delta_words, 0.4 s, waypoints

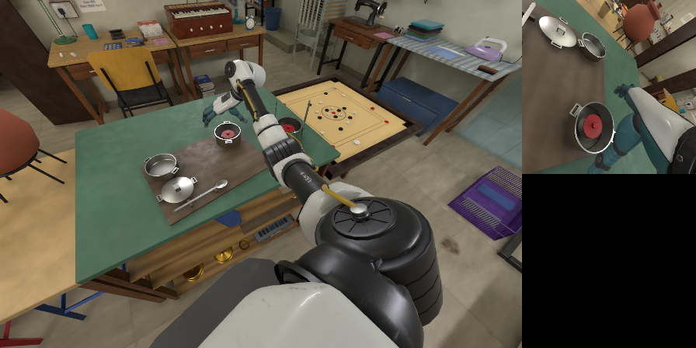R -127 485 631, -3 98 17, -99 0 -16, 96, tips 15 -32 112, 21 125 112, 4 125 113, -13 126 109, -30 121 88. Base. Camera 586, 2 79 61, 100 -3 0

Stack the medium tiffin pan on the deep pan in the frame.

R left 1 down 50 away 1 tipaway 0t500500499i500500500m500500499r500500500l500500500 B500500500
